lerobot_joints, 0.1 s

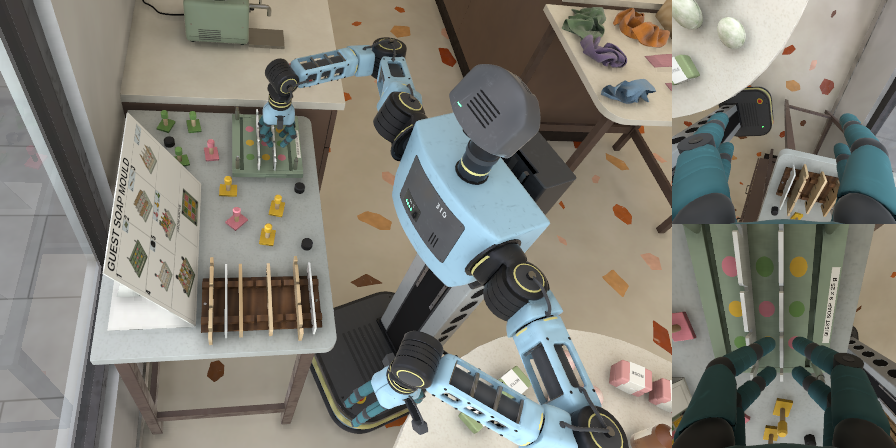R joints 109 122 -110 127 -101 93 24, 261 -480 951, -1 -2 -100, -95 30 0, 17, tips 19 -16 131, 19 17 131, -19 17 131, -19 -17 131. L joints 95 84 -82 133 -82 99 46, 344 296 1050, 0 0 -100, 100 -5 0, 112, tips 19 66 131, 19 -66 131, -19 -66 131, -19 66 131. Torso joints 724. Base. Camera 691 454 2031, -35 -46 -81, -90 41 16
{"right_j1.pos": 108.9, "right_j2.pos": 122.0, "right_j3.pos": -110.5, "right_j4.pos": 127.1, "right_j5.pos": -101.4, "right_j6.pos": 93.1, "right_j7.pos": 23.9, "right_grip.pos": 15, "right_thumb_x.pos": 18.9, "right_thumb_y.pos": -16.3, "right_thumb_z.pos": 131.0, "right_index_x.pos": 18.6, "right_index_y.pos": 16.5, "right_index_z.pos": 131.3, "right_middle_x.pos": -18.6, "right_middle_y.pos": 16.6, "right_middle_z.pos": 131.0, "right_ring_x.pos": -18.6, "right_ring_y.pos": -16.5, "right_ring_z.pos": 131.1, "left_j1.pos": 94.6, "left_j2.pos": 83.9, "left_j3.pos": -82.4, "left_j4.pos": 132.7, "left_j5.pos": -81.5, "left_j6.pos": 98.5, "left_j7.pos": 46.4, "left_grip.pos": 100, "left_thumb_x.pos": 18.6, "left_thumb_y.pos": 66.1, "left_thumb_z.pos": 131.0, "left_index_x.pos": 18.6, "left_index_y.pos": -66.1, "left_index_z.pos": 131.0, "left_middle_x.pos": -18.6, "left_middle_y.pos": -66.1, "left_middle_z.pos": 131.0, "left_ring_x.pos": -18.6, "left_ring_y.pos": 66.2, "left_ring_z.pos": 131.0, "t1.pos": 724.0, "forward.pos": 0.0, "left.pos": 0.0, "turn_left.pos": 0.0}

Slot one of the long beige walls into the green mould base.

{"right_j1.pos": 110.6, "right_j2.pos": 114.3, "right_j3.pos": -114.5, "right_j4.pos": 136.2, "right_j5.pos": -100.0, "right_j6.pos": 92.6, "right_j7.pos": 40.7, "right_grip.pos": 15, "right_thumb_x.pos": 18.9, "right_thumb_y.pos": -15.7, "right_thumb_z.pos": 130.5, "right_index_x.pos": 18.6, "right_index_y.pos": 16.8, "right_index_z.pos": 130.5, "right_middle_x.pos": -18.6, "right_middle_y.pos": 16.7, "right_middle_z.pos": 130.9, "right_ring_x.pos": -18.6, "right_ring_y.pos": -16.6, "right_ring_z.pos": 130.6, "left_j1.pos": 94.5, "left_j2.pos": 83.9, "left_j3.pos": -82.4, "left_j4.pos": 132.7, "left_j5.pos": -81.6, "left_j6.pos": 98.4, "left_j7.pos": 46.3, "left_grip.pos": 100, "left_thumb_x.pos": 18.6, "left_thumb_y.pos": 66.1, "left_thumb_z.pos": 131.0, "left_index_x.pos": 18.6, "left_index_y.pos": -66.1, "left_index_z.pos": 131.0, "left_middle_x.pos": -18.6, "left_middle_y.pos": -66.1, "left_middle_z.pos": 131.0, "left_ring_x.pos": -18.6, "left_ring_y.pos": 66.2, "left_ring_z.pos": 131.0, "t1.pos": 724.6, "forward.pos": -0.1, "left.pos": 0.0, "turn_left.pos": 0.0}
